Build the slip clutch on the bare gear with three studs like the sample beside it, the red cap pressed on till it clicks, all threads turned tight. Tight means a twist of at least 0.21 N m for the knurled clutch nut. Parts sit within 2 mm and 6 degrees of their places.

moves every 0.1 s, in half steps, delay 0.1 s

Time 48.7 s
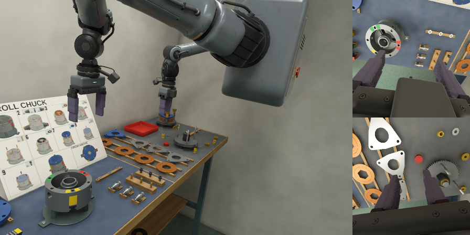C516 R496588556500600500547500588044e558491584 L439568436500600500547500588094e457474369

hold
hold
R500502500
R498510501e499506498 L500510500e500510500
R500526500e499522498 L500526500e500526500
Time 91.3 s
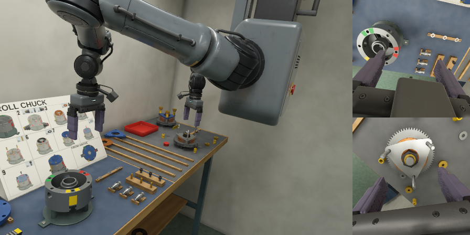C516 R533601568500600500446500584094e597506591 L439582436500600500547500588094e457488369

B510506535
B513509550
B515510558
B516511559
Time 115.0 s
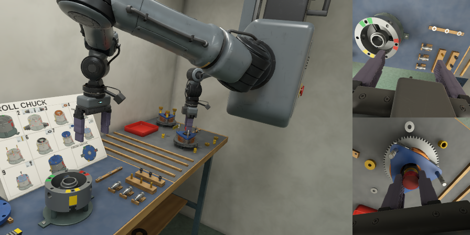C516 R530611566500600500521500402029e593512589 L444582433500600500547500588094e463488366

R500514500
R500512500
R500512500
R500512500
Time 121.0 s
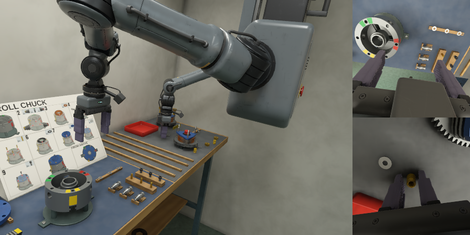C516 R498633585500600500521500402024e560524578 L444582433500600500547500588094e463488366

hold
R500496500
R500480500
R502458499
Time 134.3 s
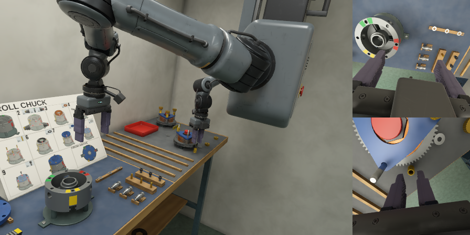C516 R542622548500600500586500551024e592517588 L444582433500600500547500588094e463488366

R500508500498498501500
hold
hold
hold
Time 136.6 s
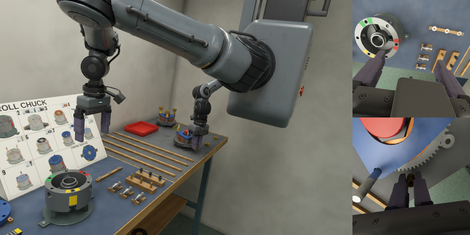C516 R542627548500600500585500553015e592519588 L444582433500600500547500588094e463488366

R484396508
R466406515
R445424522
R444456520
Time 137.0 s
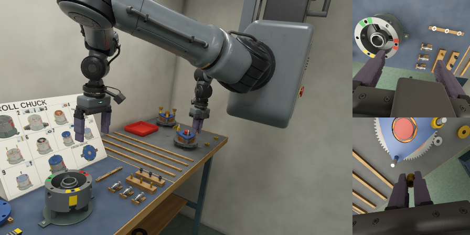C516 R539605549500600500585501553015e594509589 L445582433500600500547500588094e463488366

R465500514
R487522506
hold
hold
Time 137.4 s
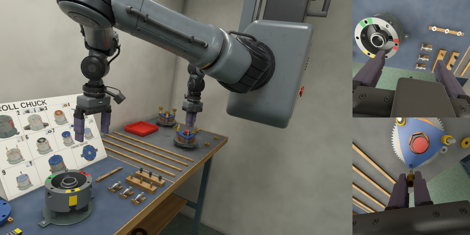C516 R530602552500600499585500553015e588508588 L444582433500600500547500588094e463488366

hold
R500508500
R500516500
R500520497
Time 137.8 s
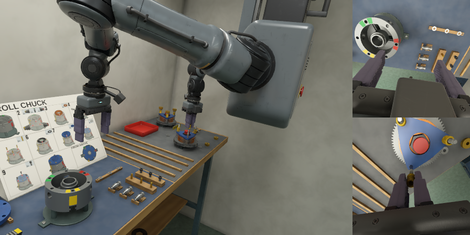C516 R530603553500600500585500553015e588508588 L444582433500600500547500588094e463488366

R499522498
R500534500
R500544500e487514497
R500538500
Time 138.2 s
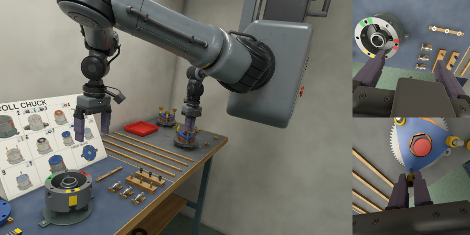C516 R530609552500600500585500553015e587511588 L444582433500600500547500588094e463488366

R500528500
R500514500
R500504500
hold
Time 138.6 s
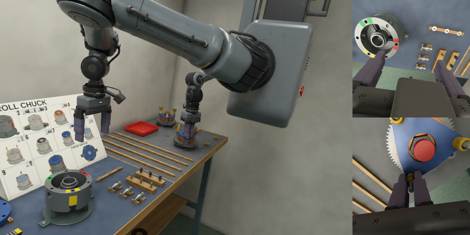C516 R530615552500600500585500553015e585513588 L444582433500600500547500588094e463488366

hold
R500500500500500500510
R500500500500500500509
hold
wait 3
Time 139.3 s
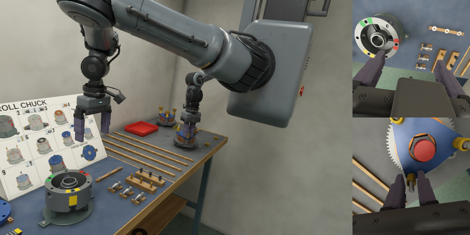C516 R530615552500600500585500553024e586513588 L444582433500600500547500588094e463488366

R500490500
R500472503
R487458522
R468452552
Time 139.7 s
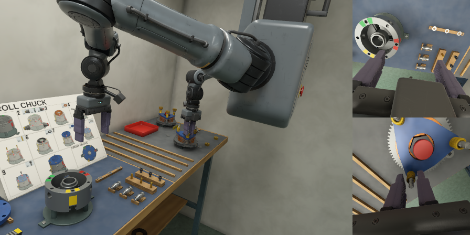C516 R530611553500600500585500553024e586512588 L444582433500600500547500588094e463488366

R452462579
R444480596e482482497
R441496601
R438502604
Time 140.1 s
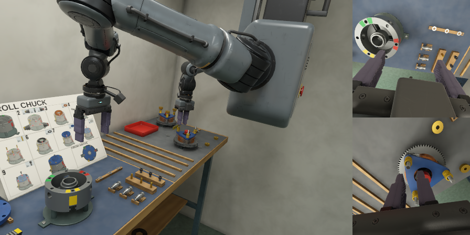C516 R519605571500600499585500553024e586508588 L444582433500600500547500588094e463488366

R441518598
R446542592
R460572570
R476594543
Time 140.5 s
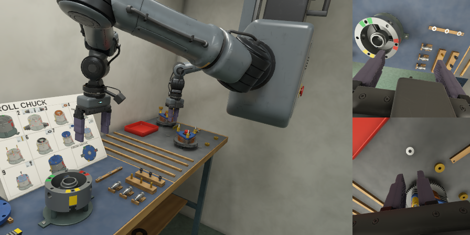C516 R507611592500600499585500553024e574510585 L444582433500600500547500588094e463488367

R490592519503500500510
R497572505
R500544500
hold
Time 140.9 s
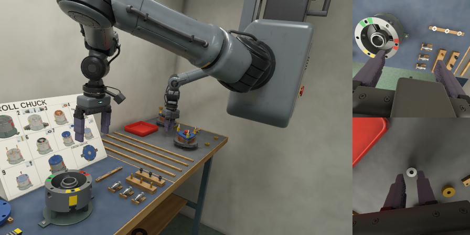C516 R504628596501600500585500553025e566519582 L444582433500600500547500588094e463488367

hold
R500500500
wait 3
R500514500
R500526500e492506494
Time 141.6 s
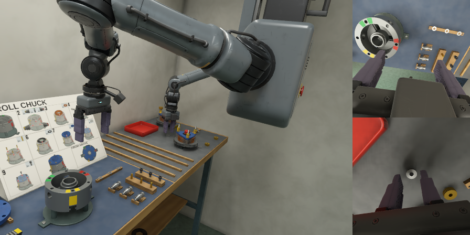C516 R504629596500600500585500553034e566521582 L444582433500600500547500588094e463488366

R502528499
R500518500500500500480
R500510500
hold
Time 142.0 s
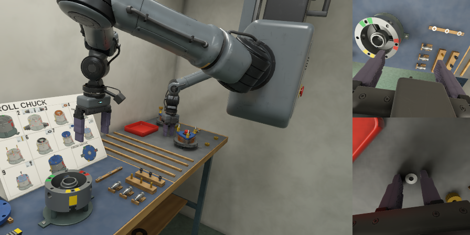C516 R505634596500600500585500553034e564523581 L444582433500600500547500588094e463488366

hold
R500500500
hold
hold
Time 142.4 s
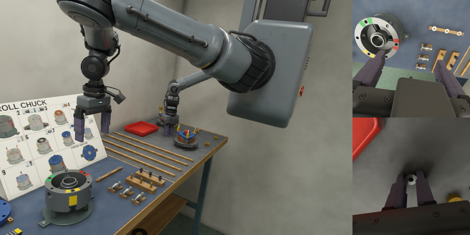C516 R505635596500600500585500553021e564523580 L444582433500600500547500588094e463488366

hold
R500498500500500500492
R500480500
R502458499
R512432483
R522414461
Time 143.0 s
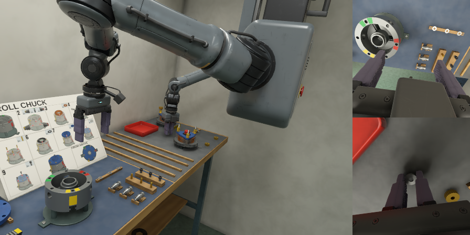C516 R505630596500600500585500553020e565520582 L444582433500600500547500588094e463488366

R534410441
R541414427
R543420423
R539430428e540468508
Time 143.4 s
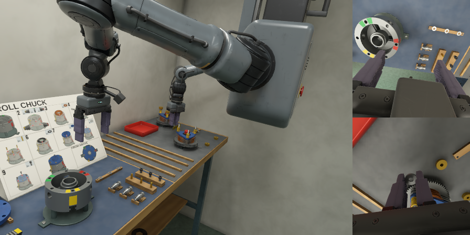C516 R511611584500600501585500553020e578511586 L444582433500600500547500588094e463488366

R527470449e522482505
R515510472
R507518486
hold
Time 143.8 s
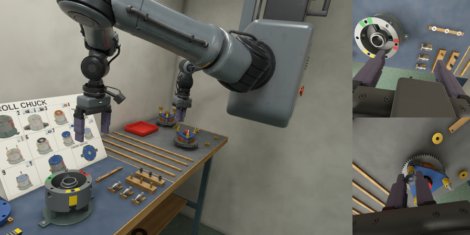C516 R518604573500600500585500553020e584507588 L444582433500600500547500588094e463488366

hold
R500508500
R502516499
R502518499
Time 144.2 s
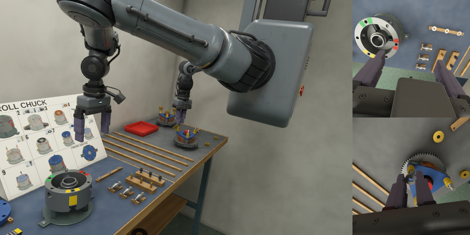C516 R518605572500600500585500553020e583508587 L444582433500600500547500588094e463488366

R500518500
R500520500
R500522500
R501514502
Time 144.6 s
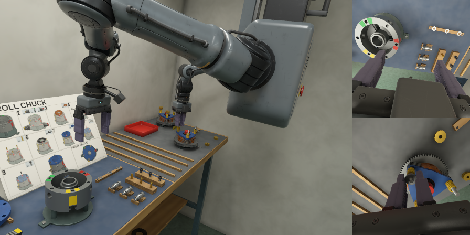C516 R518609572500600500585500553020e582510587 L444582433500600500547500588094e463488366

hold
hold
hold
R500502500500500500510
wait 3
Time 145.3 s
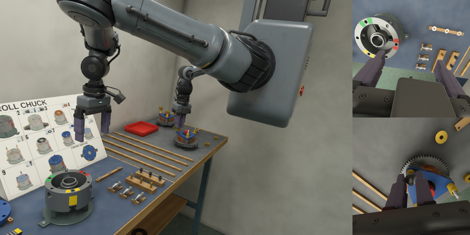C516 R518611572500600500585500553020e582510587 L444582433500600500547500588094e463488366

hold
hold
R500490500
R502472499500498500500
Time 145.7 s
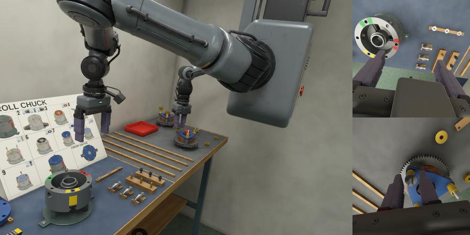C516 R518611572500600500585500553030e582510587 L444582433500600500547500588094e463488366

R513458497500488500500
R535452495500468500500
R556462492500450500500
R568482491500440500500
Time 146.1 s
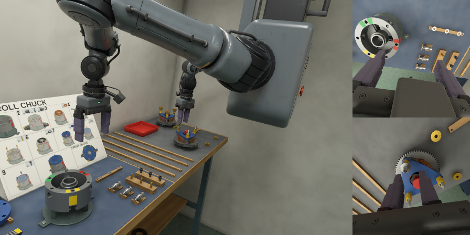C516 R523602571500600500574500567030e588507588 L444582433500600500547500588094e463488366

R573496488500434500500
R575500487499432498500
R575502490499432498500
R575506490500430500500
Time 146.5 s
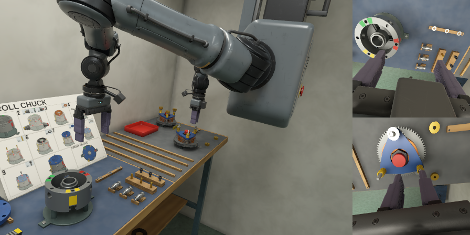C516 R539601569500600500533500594030e603507589 L444582433500600500547500588094e463488366

R562530490500442500500
R538572492500466500500e514514498
R516598497500484500500
R506602501
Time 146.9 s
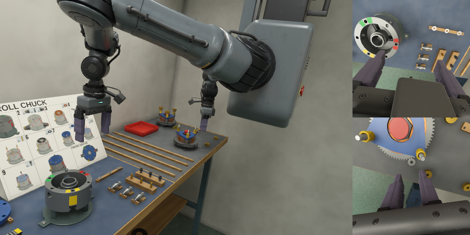C516 R551612567500600500498500600030e614510587 L444582433500600500547500588094e463488366

R503588500500500500504
R500562500500500500500
R498536501
R498514501e500510500
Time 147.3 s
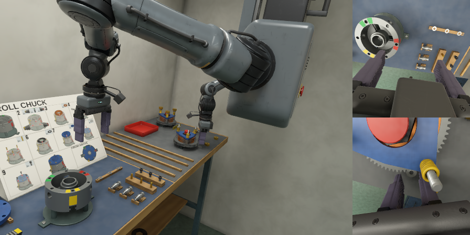C516 R551628567501600500496500600034e608515588 L444582433500600500547500588094e463488366

hold
hold
hold
hold
hold
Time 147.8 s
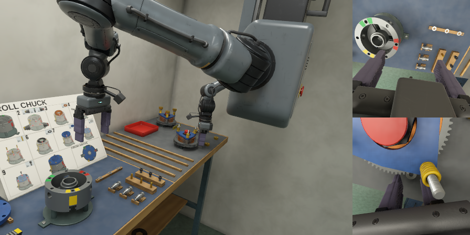C516 R551629567500600500496500600034e607517588 L444582433500600500547500588094e463488366

R502514499
R502526499
R500526500
R498518501500500500480
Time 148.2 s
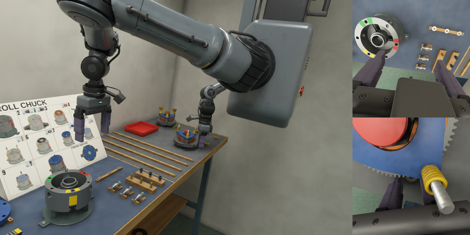C516 R551633567500600500496500600034e606518588 L444582433500600500547500588094e463488366

R500510500
hold
R500500500
hold
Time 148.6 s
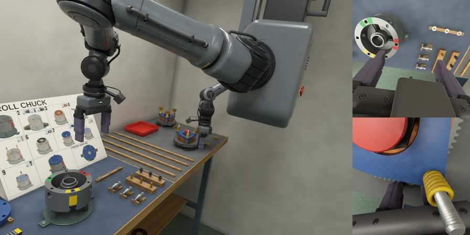C516 R551635567500600500496500600026e605519588 L444582433500600500547500588094e463488366

hold
R500498500
R500482500
R500460500500500500490
R501430502
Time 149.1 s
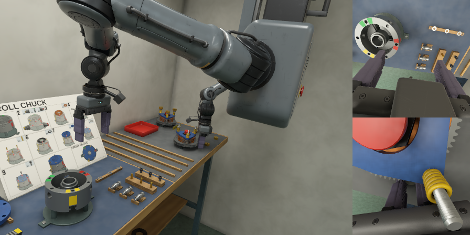C516 R551633567500600500496500600021e606518588 L444582433500600500547500588094e463488366

R500404500
R498390501
R493390504
R467414520
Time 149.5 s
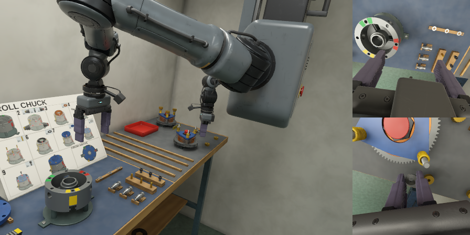C516 R551614567500600500496500600021e614513587 L444582433500600500547500588094e463488366

R444448533
R452490530e458488509
R476520515e473496505
R493522504
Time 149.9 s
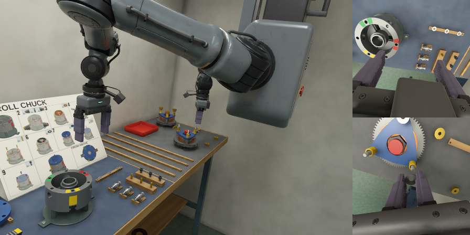C516 R542602573500600500496500600021e609509588 L444582433500600500547500588094e463488366

hold
hold
hold
R501508502
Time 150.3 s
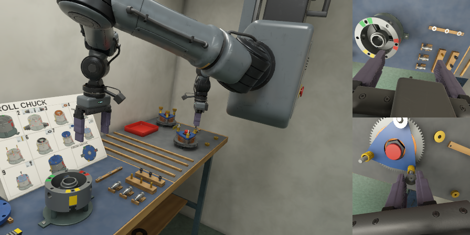C516 R541604573500600500496500600021e607509588 L444582433500600500547500588094e463488366

R501516502
R500518500
R500518500
R500520500
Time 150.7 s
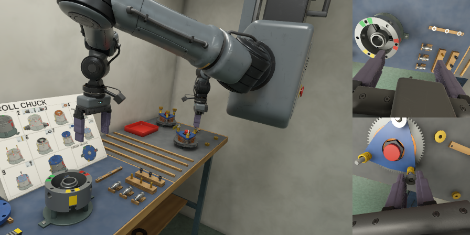C516 R541607573500600500496500600021e607510588 L444582433500600500547500588094e463488366

R500520500
R500512500
hold
hold
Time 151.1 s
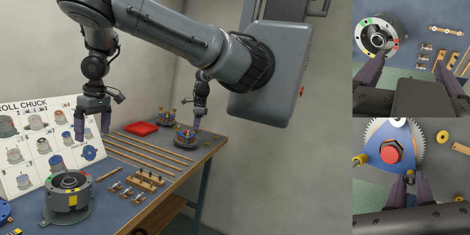C516 R541611573500600500496500600021e606511588 L444582433500600500547500588094e463488366

R500500500500500500510
R500500500500500500509
hold
hold
R499490498501500504500
